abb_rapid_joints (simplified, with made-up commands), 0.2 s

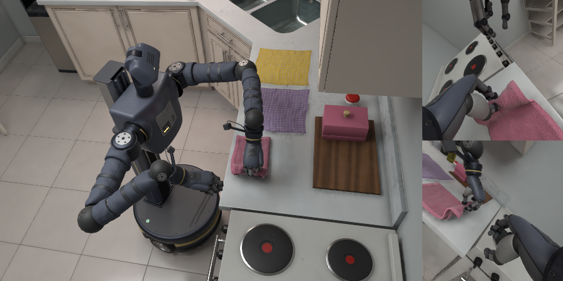R joints 86 80 -56 125 -91 66 -158, 470 -269 1052, 23 12 -97, 86 43 26, 29, tips 15 24 124, 24 69 125, 6 69 125, -10 40 66, -21 39 59. L joints 103 12 -91 77 107 -59 -9, 548 -102 978, 0 1 -100, -29 96 2, 2, tips 14 -33 125, 25 -50 126, 6 -51 126, -10 -43 56, -22 -42 51. Torso joints 574. Base. Camera 892 -865 2196, -35 54 -77, 90 42 -11
T_ROB_R: MoveAbsJ [85.9,80.4,-56.3,125.4,-91.1,65.6,-158.2], v10, fine, tool0;
T_ROB_R: g_MoveTo 29.2;
T_ROB_R: Set_thumb [15.3,24.5,124.3];
T_ROB_R: Set_index [23.8,68.8,125.1];
T_ROB_R: Set_middle [6.4,68.6,125.1];
T_ROB_R: Set_ring [-9.9,40.4,66.3];
T_ROB_R: Set_little [-21.5,39.2,59.3];
T_ROB_L: MoveAbsJ [102.6,11.9,-90.7,77.4,106.7,-58.7,-8.7], v10, fine, tool0;
T_ROB_L: g_MoveTo 2.5;
T_ROB_L: Set_thumb [14.4,-33.0,124.6];
T_ROB_L: Set_index [24.6,-50.2,125.7];
T_ROB_L: Set_middle [6.2,-50.7,126.0];
T_ROB_L: Set_ring [-9.9,-43.1,55.9];
T_ROB_L: Set_little [-21.9,-41.8,50.8];
Set_torso [574.3];
Set_base [0.0,0.0,0.0];

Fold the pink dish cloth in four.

T_ROB_R: MoveAbsJ [85.9,80.4,-56.2,125.4,-91.1,65.7,-158.1], v10, fine, tool0;
T_ROB_R: g_MoveTo 29.3;
T_ROB_R: Set_thumb [15.2,24.4,124.3];
T_ROB_R: Set_index [23.8,68.7,125.1];
T_ROB_R: Set_middle [6.5,69.3,124.7];
T_ROB_R: Set_ring [-9.9,40.3,65.5];
T_ROB_R: Set_little [-20.9,39.8,59.2];
T_ROB_L: MoveAbsJ [103.4,16.0,-90.4,81.5,108.0,-56.6,-8.7], v100, fine, tool0;
T_ROB_L: g_MoveTo 0.0;
T_ROB_L: Set_thumb [24.2,-87.6,88.4];
T_ROB_L: Set_index [14.2,-22.1,109.9];
T_ROB_L: Set_middle [3.1,-23.4,106.6];
T_ROB_L: Set_ring [-10.2,-42.7,55.7];
T_ROB_L: Set_little [-21.4,-41.5,51.0];
Set_base [0.1,0.0,0.0];
